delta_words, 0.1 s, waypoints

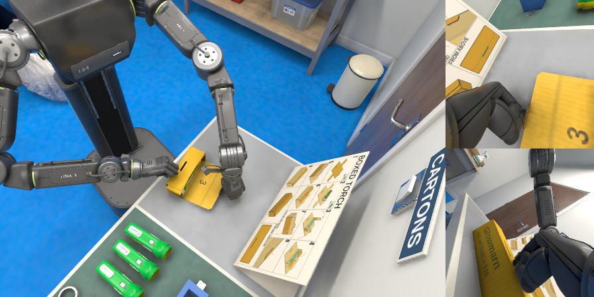R -91 847 433, 67 74 -8, 71 -61 36, 0, tips 18 37 67, 15 40 104, 5 37 63, -8 33 56, -18 33 50. L 76 903 400, -20 92 35, -45 -40 80, 0, tips 17 -37 68, 15 -39 104, 5 -36 62, -8 -34 56, -19 -32 50. Base. Camera 917, 6 84 53, 100 -8 0

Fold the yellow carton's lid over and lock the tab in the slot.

R left 1 down 7 near 1 tipleft 1t500500500i502489494m500500500r500500500l499500501 L left 6 down 1 away 2 tipaway 0t501499500i500499501m500500500r500500500l500500501 B500500500
